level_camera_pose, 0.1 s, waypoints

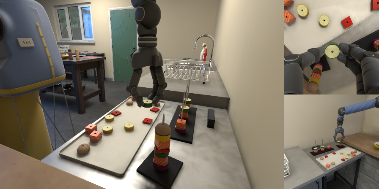R 18 191 481, 1 100 0, 82 -1 57, 30, tips 0 -27 176, 15 26 178, -15 25 178. Camera 340, 0 34 94, 100 -1 0
R505548370501600500582499557030t500500500i500500500m500500500

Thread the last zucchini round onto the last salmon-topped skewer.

R516540372501600500569499573015t500505499i500497499m500496499
